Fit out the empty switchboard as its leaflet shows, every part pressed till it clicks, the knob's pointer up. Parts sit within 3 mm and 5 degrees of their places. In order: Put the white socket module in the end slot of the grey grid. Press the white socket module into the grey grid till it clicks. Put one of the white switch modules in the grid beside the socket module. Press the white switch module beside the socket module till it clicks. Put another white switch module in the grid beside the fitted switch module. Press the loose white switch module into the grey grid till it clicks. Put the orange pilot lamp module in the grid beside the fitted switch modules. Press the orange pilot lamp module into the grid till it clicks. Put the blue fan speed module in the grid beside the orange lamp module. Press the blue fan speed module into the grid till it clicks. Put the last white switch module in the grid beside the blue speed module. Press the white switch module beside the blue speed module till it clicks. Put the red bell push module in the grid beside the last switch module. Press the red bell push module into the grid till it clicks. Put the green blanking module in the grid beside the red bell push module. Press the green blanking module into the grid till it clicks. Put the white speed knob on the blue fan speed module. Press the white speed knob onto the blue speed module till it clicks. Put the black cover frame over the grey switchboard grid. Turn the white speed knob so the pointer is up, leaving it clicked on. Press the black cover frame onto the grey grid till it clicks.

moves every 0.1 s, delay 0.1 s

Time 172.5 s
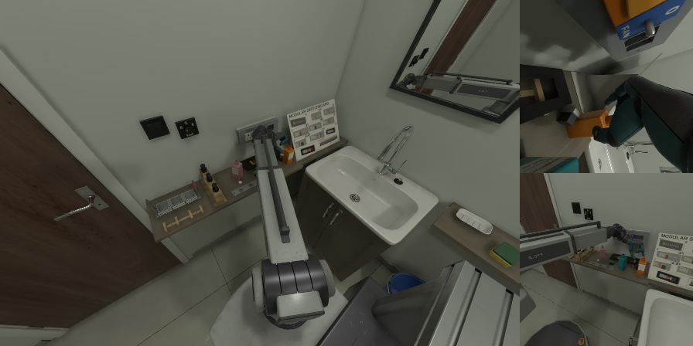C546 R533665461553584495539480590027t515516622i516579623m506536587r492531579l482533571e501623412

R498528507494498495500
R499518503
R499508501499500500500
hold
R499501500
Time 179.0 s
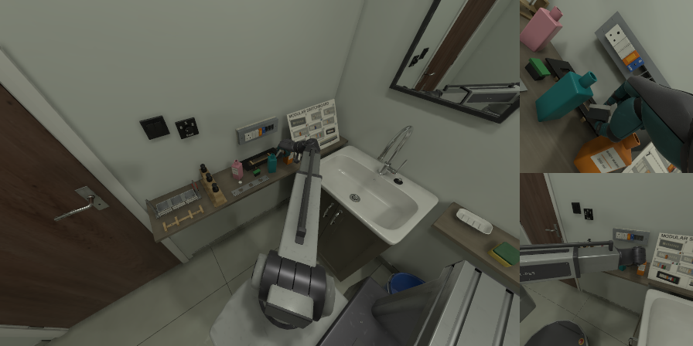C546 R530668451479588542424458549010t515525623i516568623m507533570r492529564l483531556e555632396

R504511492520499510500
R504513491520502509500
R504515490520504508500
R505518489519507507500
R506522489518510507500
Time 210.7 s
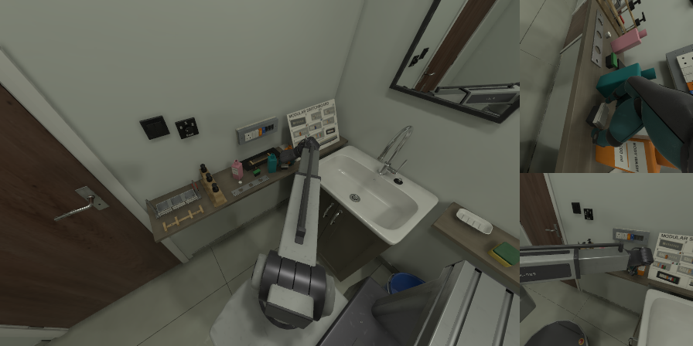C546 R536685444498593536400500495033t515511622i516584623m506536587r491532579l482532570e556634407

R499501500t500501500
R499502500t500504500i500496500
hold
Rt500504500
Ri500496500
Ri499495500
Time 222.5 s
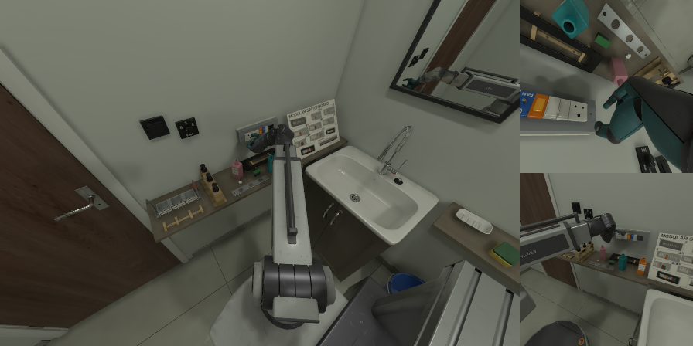C546 R486634437441510580466587465014t515524622i515570623m506536587r491532578l482532570e521607381

R466492478484506507500i500502500
R466494480484506507500
R467495481484506506500
R468497482484507506500
R468498483483507505500
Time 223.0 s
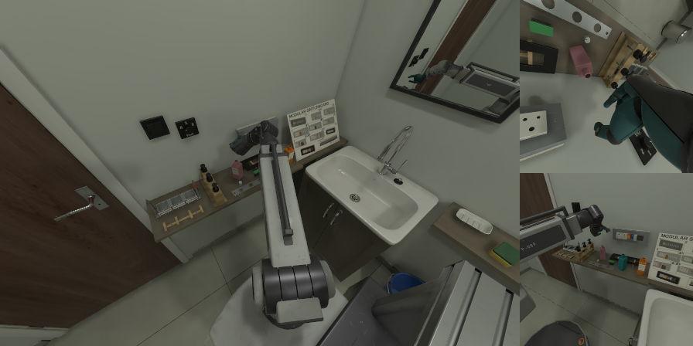C546 R468631425450527582451569447016t515523622i515572623m506536587r492532578l482532571e507601374

R468499483483507505500
R469500484483507504500
R469502485483507503500
R468503485483507503500
R469505485483507502500
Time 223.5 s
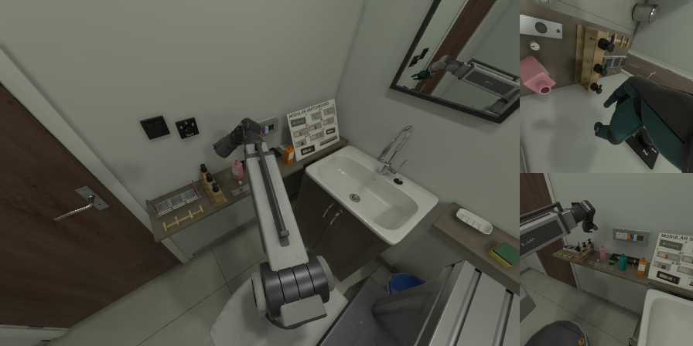C546 R452631416459549577438547437017t515523622i515572623m506536587r492532578l482532571e494597372

R469506486483507501500
R469508487482507501500
R468511488482507500500
R468513488483507499500
R468516489483507498500
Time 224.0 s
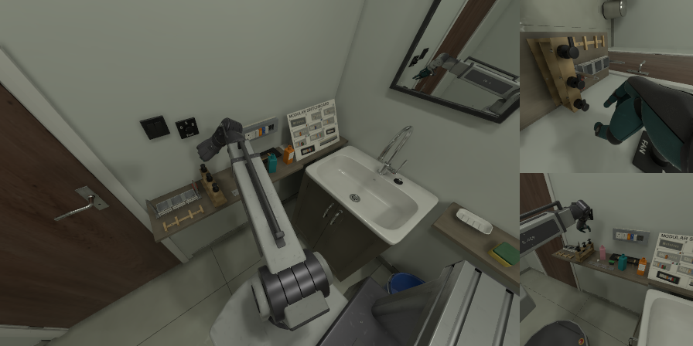C546 R435637408468571563428525435017t515523622i515572623m506536587r492532578l482532571e479597373

R469519489483507498500
R469522490483507497500
R469526491483506496500
R469533493483506494500
R472538496483506493500
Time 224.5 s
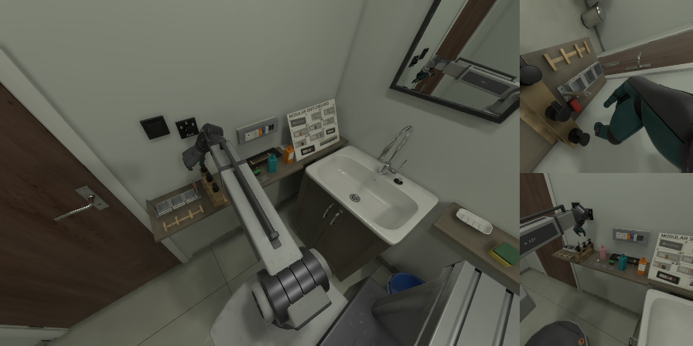C546 R419649402480589541421511440017t515523622i515572623m506536587r492532578l482532571e462602378

R476543499484507493500
R481546502486507493500
R487541504489505494500
R493531505492504496500
R498517503495502498500
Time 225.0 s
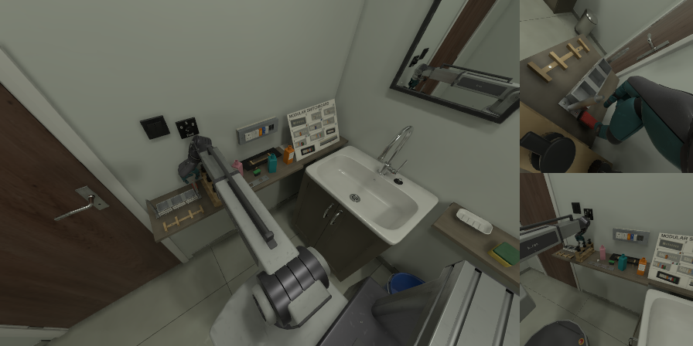C546 R409672401496598519416507447017t515523622i515572623m506536587r492532578l482532571e446619387

R500507501
R501502501
hold
R500500501
hold
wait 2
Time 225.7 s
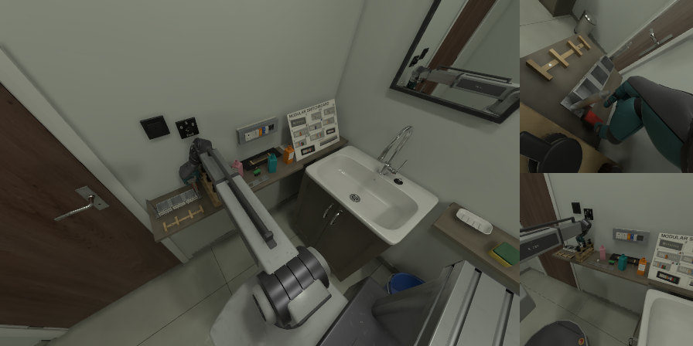C546 R409675401497599516415506447017t515523622i515572623m506536587r492532578l482532571e445623390

hold
hold
R501500501
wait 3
R500508503501500499500
R499515505501501498500
R498517505501501498500
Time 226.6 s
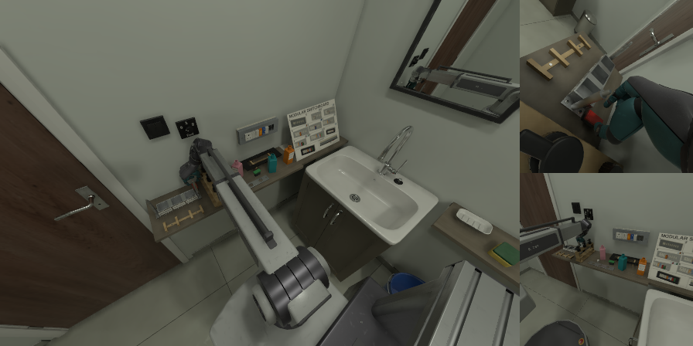C546 R409676402498599516415507447017t515523622i515572623m506536587r492532578l482532571e445624390

R499516504
R500514503
R500512503
hold
R500502501
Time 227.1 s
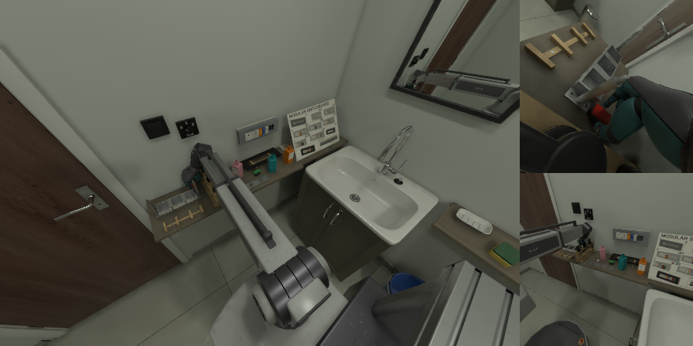C546 R409684404499598517415509448017t515523622i515572623m506536587r492532578l482532571e443630391

R500500501
hold
Rt500501500
R500501501t500504500i500497500
R500502501
Rt500504500i500497500
Rt500503501i500497500
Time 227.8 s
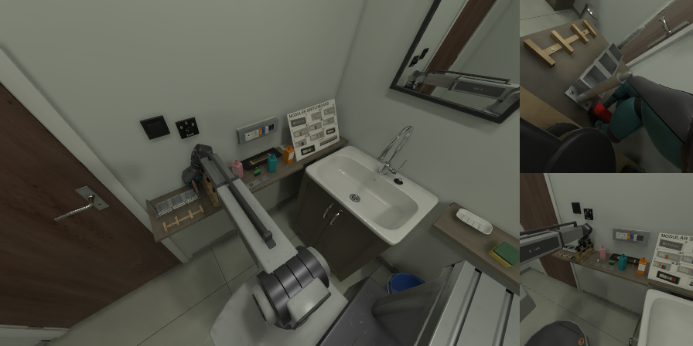C546 R409686404499598517415509448012t515526621i515570623m506536587r492532578l482532571e443631391

Rt500503501i500497500
Rt500504500i500496499
Rt500505500i500495500
R500499501t500505500i500497500
R500490501501500500500t500503499i500501500m500500499
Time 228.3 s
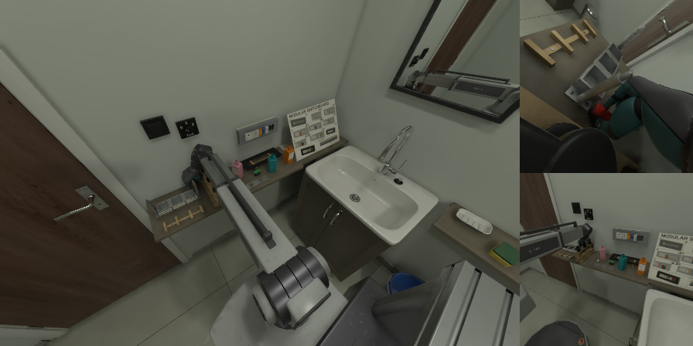C546 R409685404499598517415509448005t515530622i515565623m506536587r492532578l482532571e443631391

R500480501503500502500t501510496i501493498m500499497r500499497l501500498
R498476500507500505500t501516493i502484496m500498496r500499496l502499496
R497475501511500507500t501516493i503481495m500498496r500499496
R499468500512500508500m500498496r500499496l502499496
R502458499511500507500m500498496r500499496l502499496
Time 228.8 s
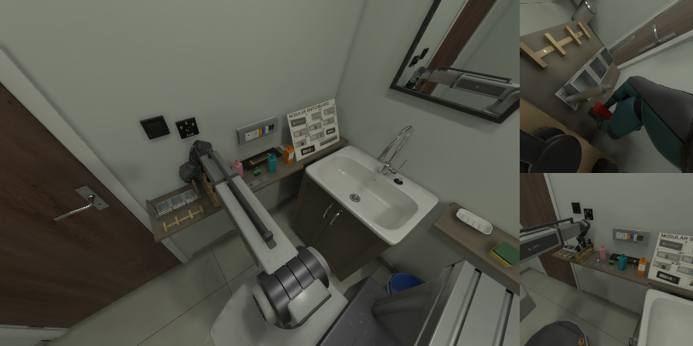C546 R408674405492595529414509449001t515534621i515565622m506534583r492531575l483531567e445623387

R505452498508501505500m500499496r500499496l501499496
R508450500506503504500m500499496r500499496l501499496
R514454507504508504500m501499496r500499496l501500497
R521462514503513504500m501499496r500499496
R526475517501516503500m500499496r500499496l500501498
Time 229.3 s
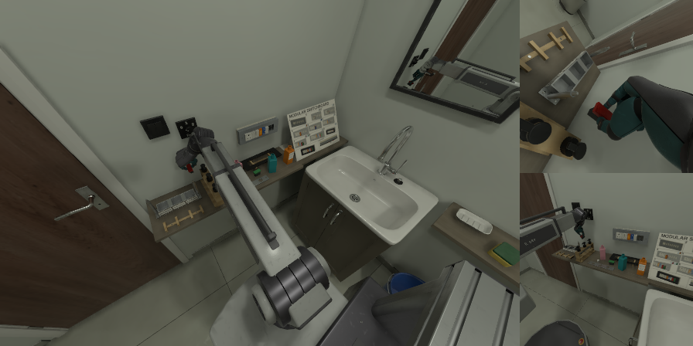C546 R412649406487590542410507457000t515533621i516565622m507532577r492529569l484530560e453605379

R528487515499517502500
R529496512498518502500m500500497r500500496l500501499
R528502510497518502500t502515495m500500497l500501499
R528507507496518502500
R528510504496518502500m500501498r500500497
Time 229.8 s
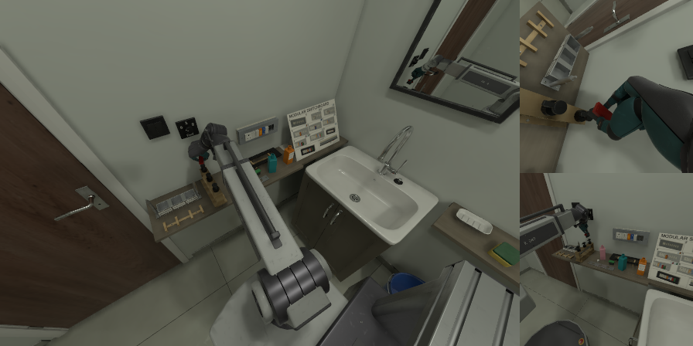C546 R427645412496591542401502488000t515533621i516565622m507532572r492528565l483531557e465601376

R529514502495518501500
R529519500494517501500
R530524497494517501500
R531529494494517501500
R529536492493515500500
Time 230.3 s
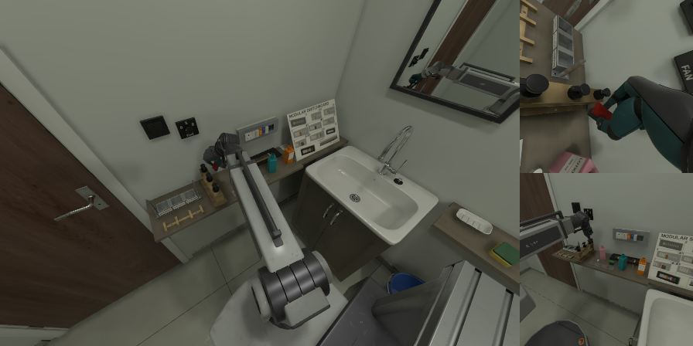C546 R443655411505595532402499520001t515533621i516564622m507533570r492528564l483531557e476608371

R526542492491512499500
R520546492490510498500
R514546494491507497500
R507540496493504497500
R503530499494502498500
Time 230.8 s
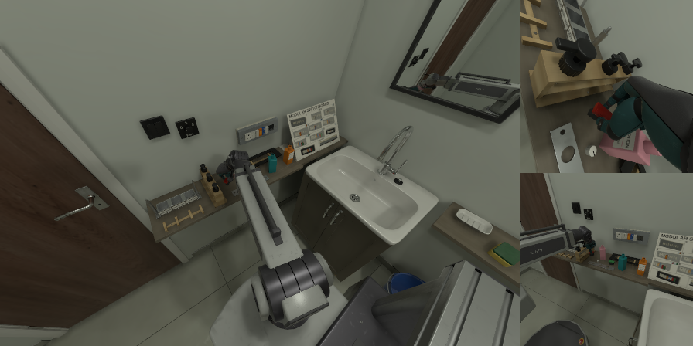C546 R455678406512598515408505538001t515533621i516564622m507533570r492528564l483531557e483624368

R501517501
R500507501
hold
hold
hold
R500502501
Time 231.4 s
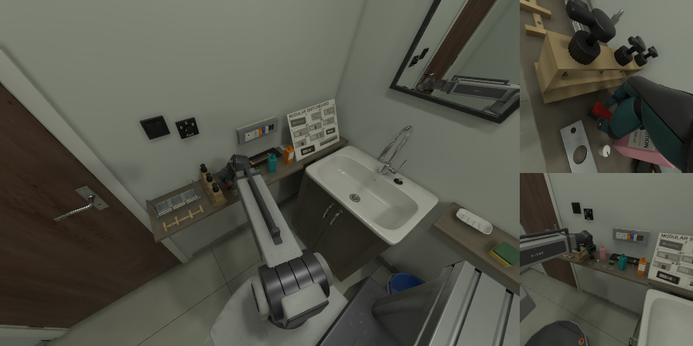C546 R455685406513598511408508539001t515533621i516564622m507533570r492528564l483531557e483630370

R500504501
R499504501
R499503501t502512496i502487497l501500500
Rt501504499i501496499r500500499l501500500
R500502500t500499500i500501500r500500501l500500501
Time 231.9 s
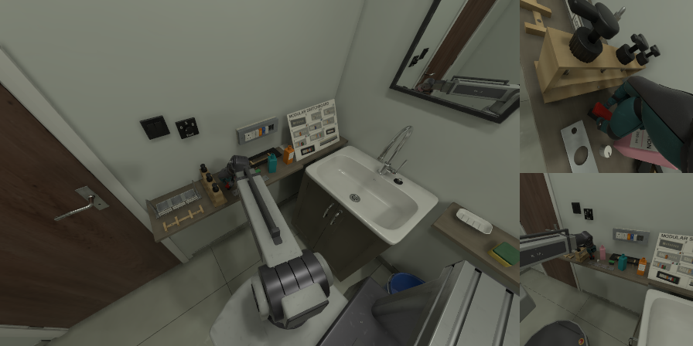C546 R455686406513598511408508539001t515533621i516564622m507533570r492528564l483531557e483631370

Rr500500501l500500501
R500502501i500501500r499500500
Rt500500499i500501500r500500499
Rt500498500i500503500
Rt500497500i500504500
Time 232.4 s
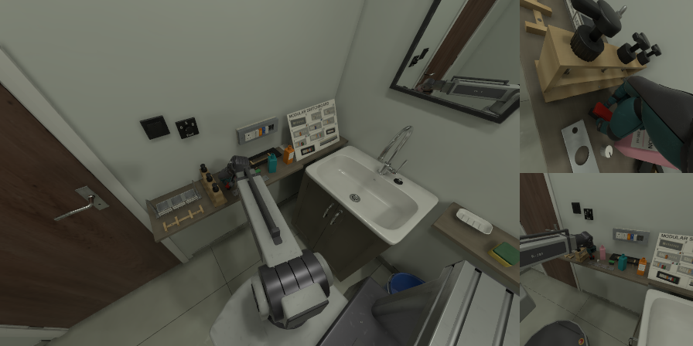C546 R455686406513598511408508539004t515530621i516567622m507533571r492528565l483531557e483631370

Ri500502500
Rt500495500i499502500m500500506r499500503l500499504
Rm500501505r499502509l500500504
Rt500497501m499502510l500501509
Rt500498501m500501505r500501504l500501505
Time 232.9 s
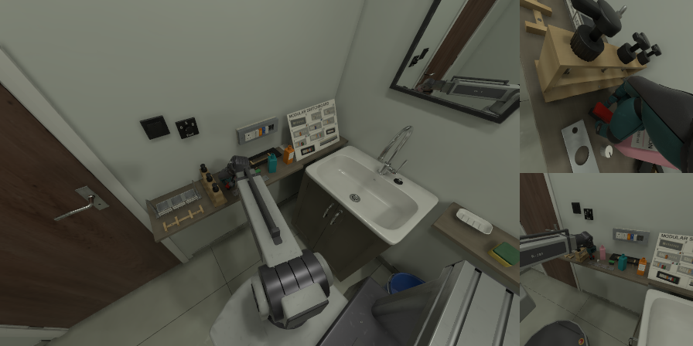C546 R455686406513598511408508539012t515525621i515570622m507533575r492529570l482531561e483631370

Ri500501500m500501503r500501505l500502507
Rm500501503r500501503l500501502
R499498500t500497500i500504501r499501503l500501502
R500485499502499500500t500494500i500507501m500501503r499501502l500500502
R502473498505497500500t500491500i500509500m500501503l500500504
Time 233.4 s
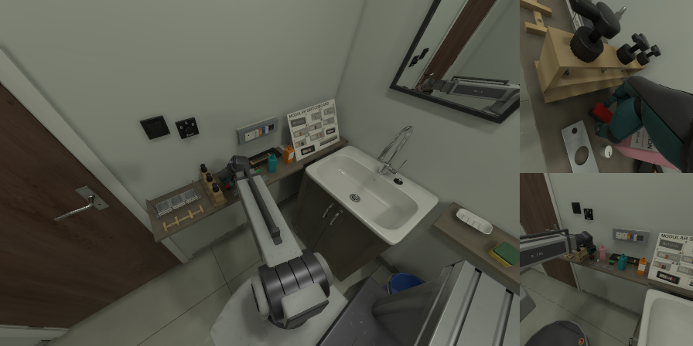C546 R455685406513598512408508538017t515522622i515574623m507535582r491531577l482532567e483631370

R503471496505491499500t500490500i500509500m500501503r500500501l500500502
R504477495503485497500m499501503l500500502
R504483496502482495500
R503488497501481495500
R502492498500481495500m500500501
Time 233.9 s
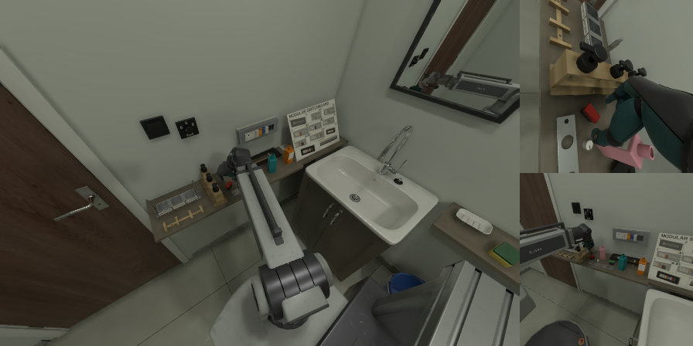C546 R457672404514597522402510517034t515511622i515584623m506536586r491531579l482532570e485621368

R502493499500481496500
R501494499499481497500
R501496499499481497500
R501497500499481497500
R501497500499481498500
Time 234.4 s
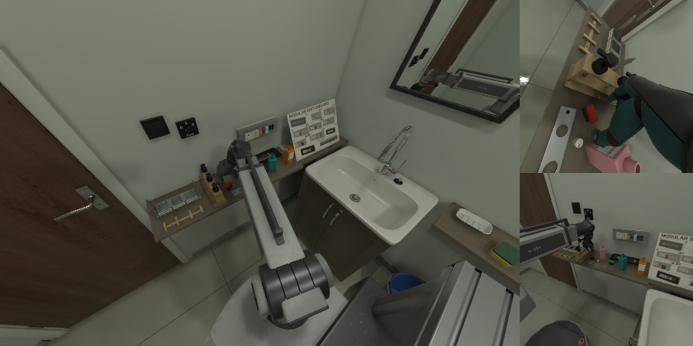C546 R458669403512596526403517482034t515511622i515584623m506536587r491531579l482532570e485617374

R501497501499481499500
R501497501499481499500
R501498501498481500500
R500499501498481500500
R500499502498481501500
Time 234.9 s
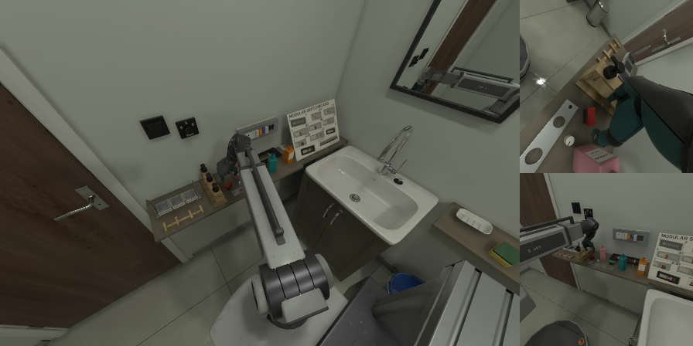C546 R458668403503596528416517449034t515511622i515584623m506536587r491531579l482532570e484615381

R500499502498482502500
R501500503497482502500
R500501503497481503500
R499502504497481504500
R499503504497482504500
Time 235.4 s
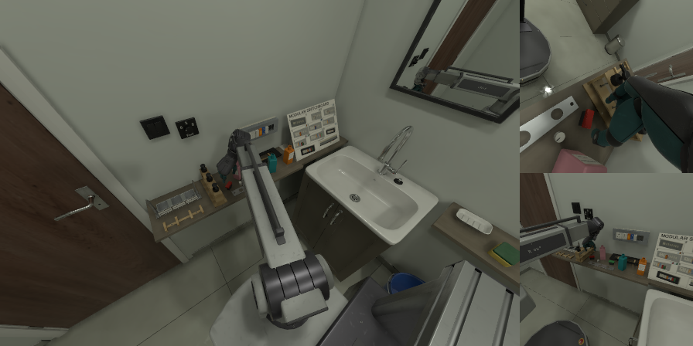C546 R458668403490597523438512423034t515511622i515584623m506536587r491531579l482532570e483615391

R498506506496482504500
R497509507495483504500
R497513506495488503500
R498515505495493502500
R499512503
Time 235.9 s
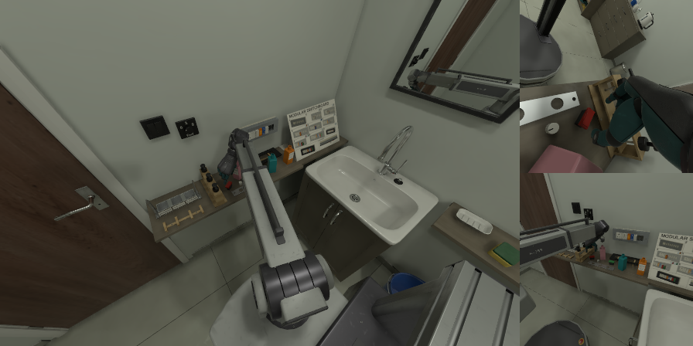C546 R456672405478597511461502408034t515511622i515584623m506536587r491531579l482532570e481621402

R499507502499499500500
hold
hold
hold
R499509501
R499517501500499500500
